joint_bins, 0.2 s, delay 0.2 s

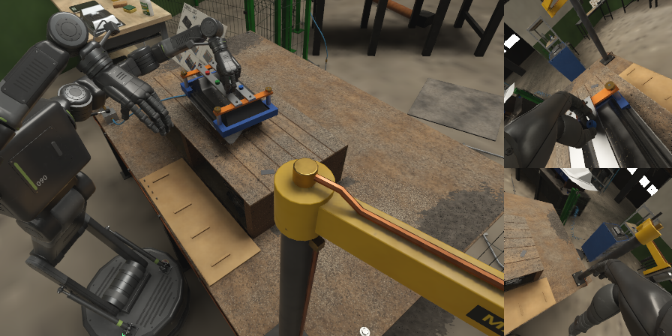R joints 130 3 -80 72 -90 101 -111, 431 71 639, 0 0 -100, 100 0 0, 96, tips 15 -12 123, 21 106 124, 4 106 125, -13 107 122, -28 104 102. L joints 60 83 -36 69 110 -88 -51, 402 569 406, 2 -5 -100, -78 63 -4, 9, tips 15 -35 124, 24 -60 125, 5 -58 125, -10 -43 56, -22 -41 51. Torso joints 380. Base. Camera 885 -399 1090, -27 63 -73, 94 33 -5

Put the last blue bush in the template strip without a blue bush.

128 128 128 128 128 128 128 255 128 128 128 128 128 128 128 128 128 128 128 128 128 128 128 128 128 128 128 128 128 128 0 128 128 128 128 128 128 128 128 128 128 128 128 128 128 128 128 128 128 128
